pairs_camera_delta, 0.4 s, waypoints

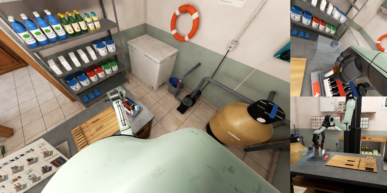R -230 35 928, 1 58 82, -9 -81 58, 27, tips 20 33 149, 31 79 150, 9 80 149, -13 48 80. Base. Camera 940, 0 -58 -82

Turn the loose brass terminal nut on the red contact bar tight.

position x=+0 y=+0 z=+0 rotation rx=-0.3 ry=-18.0 rz=-24.4 grip=+1 thumb thumb_x=+0 thumb_y=+0 thumb_z=+0 index index_x=+0 index_y=+1 index_z=+0 middle middle_x=+0 middle_y=+0 middle_z=+0 ring ring_x=+0 ring_y=+0 ring_z=+0 | base forward=+0 left=+0 turn_left=+0.0
